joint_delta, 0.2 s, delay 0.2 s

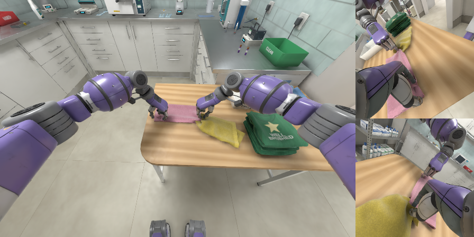R joints 89 36 -76 69 106 -64 -70, 548 -128 835, 0 0 -100, -1 100 0, 0, tips 15 37 123, 16 55 124, 7 45 63, -10 43 56. L joints 89 28 -73 68 89 -72 -60, 549 102 827, 1 21 -98, 5 98 21, 25, tips 15 -20 124, 15 -77 125, 6 -43 75, -10 -40 66. Torso joints 433. Base. Head 0 52. Camera 161 0 1309, 62 0 -78, 0 -100 0

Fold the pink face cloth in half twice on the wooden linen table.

R500500500501500500501500t501509497i502492497m500499501r500500500 L507514507513515492498511t500507500i500491500m500500500r500499500 B500500500
